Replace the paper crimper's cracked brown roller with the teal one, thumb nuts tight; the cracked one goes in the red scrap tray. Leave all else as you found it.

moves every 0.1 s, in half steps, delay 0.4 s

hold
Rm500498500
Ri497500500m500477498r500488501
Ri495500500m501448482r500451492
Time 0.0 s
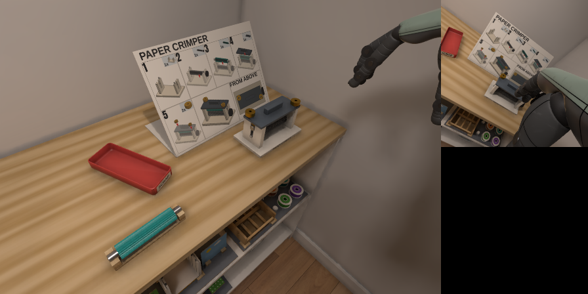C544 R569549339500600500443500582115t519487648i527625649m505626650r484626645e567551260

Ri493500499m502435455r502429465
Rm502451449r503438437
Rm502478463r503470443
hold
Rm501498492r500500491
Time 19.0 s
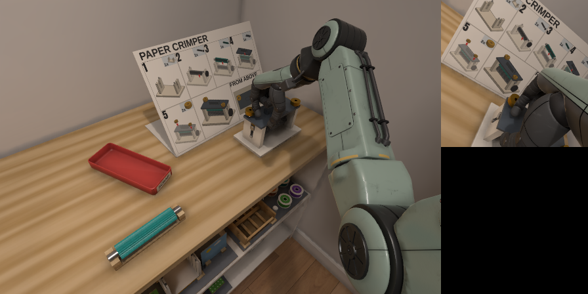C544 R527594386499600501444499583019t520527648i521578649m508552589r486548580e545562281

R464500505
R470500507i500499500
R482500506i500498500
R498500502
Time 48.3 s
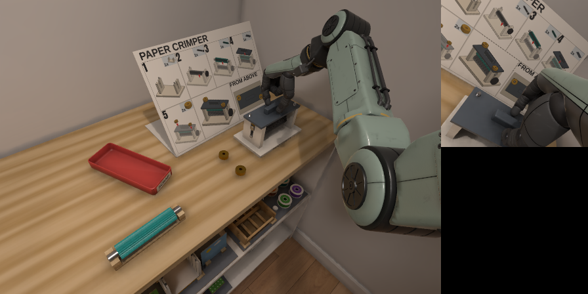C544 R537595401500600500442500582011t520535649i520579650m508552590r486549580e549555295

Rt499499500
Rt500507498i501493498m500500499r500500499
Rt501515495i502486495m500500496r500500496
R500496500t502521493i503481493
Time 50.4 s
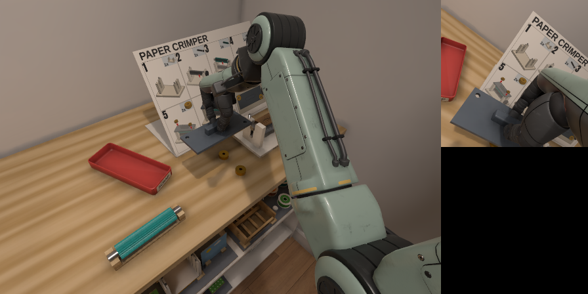C544 R493588366500600500443500582002t519541648i521570650m508554576r486551567e536565269

R417514434
R417516434
R419518434
R419520436t503519494r500501500
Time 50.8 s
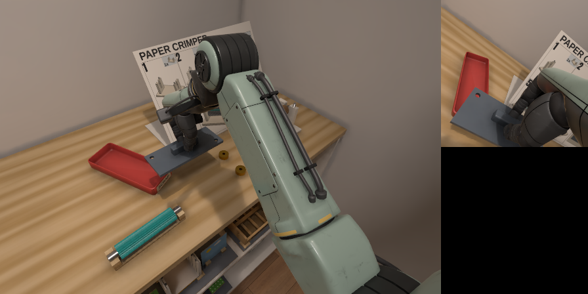C544 R474591352500600500443500582002t519541648i521570650m508554576r486551567e534567261

R419524436
R421530439
R425538441
R435550449
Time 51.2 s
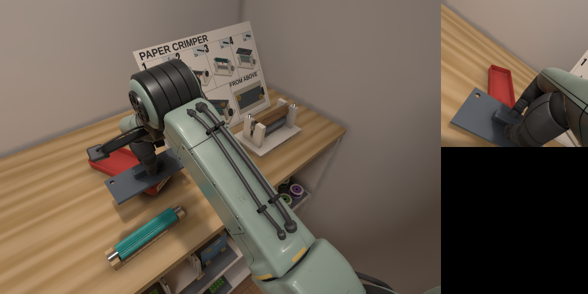C544 R456595337500600500443500582002t519541648i521570650m508554576r486551567e532567257

R449558461
R470556477
R490546492
R502526498
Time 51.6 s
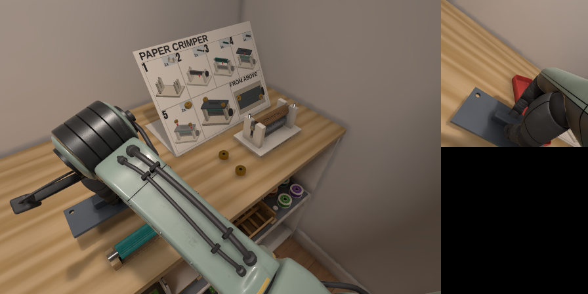C544 R438602323501600500443500582002t520541649i521570650m508554576r486552567e528567255

hold
hold
R500498502
R500500502t502515496i502486495
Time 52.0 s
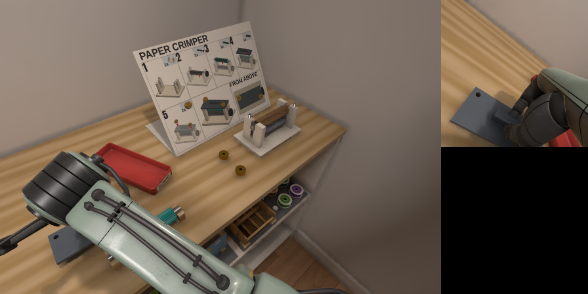C544 R430615317500600500443500582002t520541649i521570650m508554576r486552567e526567254

R500498500t501505499i501495499
R500496500t500499500i500501500
R500496500
R500492500t500499500i500501500
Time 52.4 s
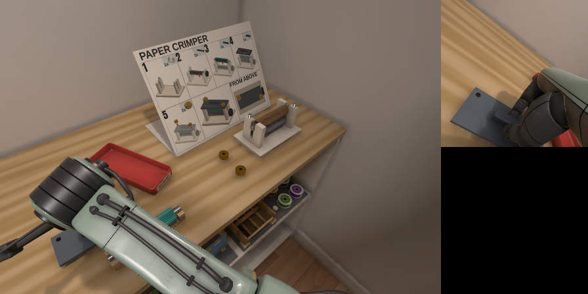C544 R431616317500600500442500582002t520541649i521570650m508554576r486552567e527567254

R502472500
R504450502t500498500i499503500
R518434514t500494499i499507499m500499503r500498503
R537428529t500491499i499510499m500497505r500497507
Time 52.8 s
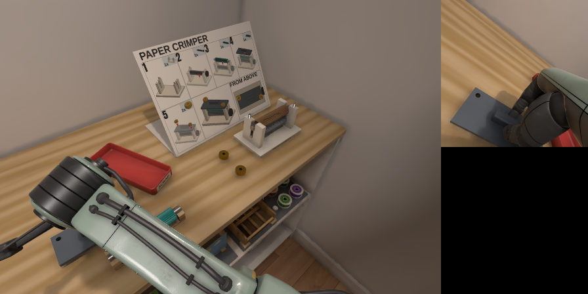C544 R431615318500600500442500582005t519539649i521572651m508554576r486552567e527567254

R557438543500498500500t500489500i499511500m500499508r500497508
R569454553t500489500i499511500m500500505r500498508
R577466561500498498500t500493500i499507500m500500504r500500506
R579476563m500500503r500500504
